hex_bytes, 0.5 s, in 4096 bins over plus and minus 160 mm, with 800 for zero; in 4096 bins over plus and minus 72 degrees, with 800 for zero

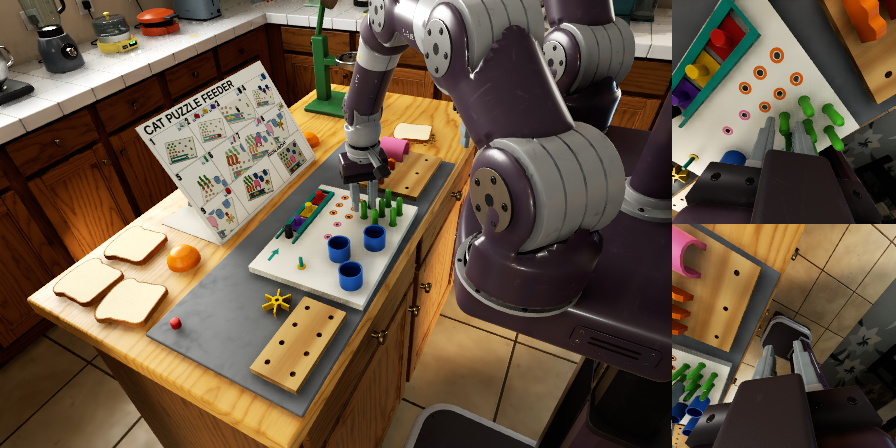R 293 506 911, 1 100 0, 98 -1 18, 27. L 29 571 771, 0 100 1, 98 0 19, 27. Base. Camera 640, -4 63 77, 100 6 0

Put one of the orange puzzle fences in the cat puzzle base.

89F5608477F880C6AFBED72873C5F7800800800B70800800800
